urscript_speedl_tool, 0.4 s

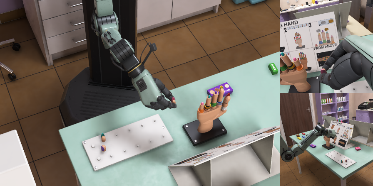R 136 1367 1007, 70 71 4, 5 0 -100, 1, tips 19 42 148, 21 69 151, 8 54 76, -13 52 68. Base. Camera 1562, 1 79 61, 100 -1 0

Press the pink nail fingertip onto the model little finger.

speedl(in_tool([0.163, 0.025, 0.029, -0.08, 0.01, 0.07]), a=5)
rq_move(255)
set_thumb([0.000, 0.000, 0.000])
set_index([0.000, 0.000, 0.000])
set_middle([0.000, 0.000, 0.000])
set_ring([0.000, 0.000, 0.000])
set_base([0.000, 0.000, 0.000])
